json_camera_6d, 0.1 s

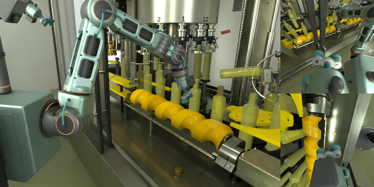R 199 24 840, 31 91 26, -59 40 -70, 40. L -416 -322 910, 79 59 14, -14 40 -90, 40. Camera 666, 0 -95 -31
{"right": {"position": [0.199, 0.024, 0.840], "rotation": [0.743, -0.062, -0.667, -0.593, 0.402, -0.698], "gripper": 0.040}, "left": {"position": [-0.416, -0.322, 0.910], "rotation": [0.593, -0.697, -0.403, -0.140, 0.404, -0.904], "gripper": 0.040}}

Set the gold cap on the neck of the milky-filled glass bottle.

{"right": {"position": [0.202, 0.053, 0.849], "rotation": [0.848, -0.147, -0.509, -0.380, 0.503, -0.777], "gripper": 0.040}, "left": {"position": [-0.415, -0.322, 0.909], "rotation": [0.593, -0.697, -0.404, -0.140, 0.404, -0.904], "gripper": 0.040}}
